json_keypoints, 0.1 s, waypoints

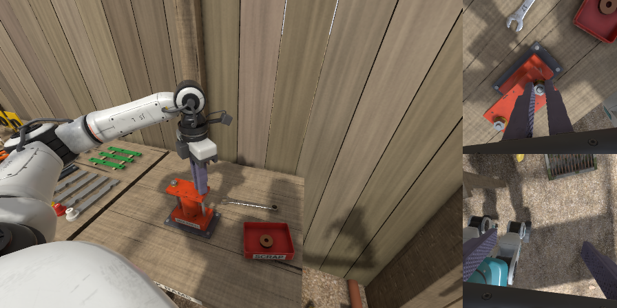R 300 -270 361, 0 0 -100, 0 -100 0, 128. L 384 373 168, -1 0 -100, -26 -97 1, 16. Base. Camera 138 56 546, 64 53 -56, 64 -77 0
{"right": {"points": [299.7, -270.1, 481.4, 299.8, -196.0, 361.5, 299.7, -344.0, 361.3]}, "left": {"points": [384.7, 373.2, 287.6, 378.8, 355.5, 167.7, 388.2, 390.3, 167.5]}, "base": [0.0, 0.0, 0.000]}

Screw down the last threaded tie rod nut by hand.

{"right": {"points": [299.6, -269.9, 481.1, 299.8, -195.8, 361.2, 299.6, -343.8, 361.0]}, "left": {"points": [384.6, 373.6, 288.2, 374.0, 351.8, 168.4, 393.8, 393.3, 168.0]}, "base": [0.1, 0.0, 0.000]}
